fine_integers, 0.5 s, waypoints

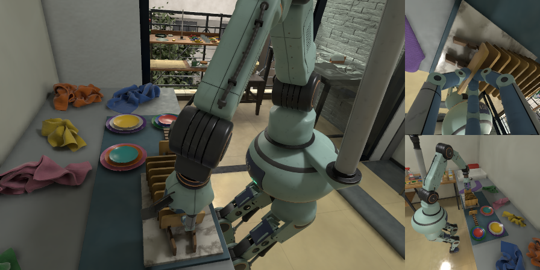R 354 272 115, 0 -27 -96, -1 -96 27, 2, tips 0 -12 146, 6 5 145, -5 5 146. Base. Camera 440 627 548, -24 -81 -53, -97 23 9
35446,27184,11513,28657,-101,35,153,0,-1159,14634,601,485,14458,-499,487,14572,0,0,0

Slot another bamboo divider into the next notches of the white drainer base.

35424,26908,10528,28644,-243,141,482,0,497,13692,-966,-607,13350,1274,-730,13184,-18,-12,-2
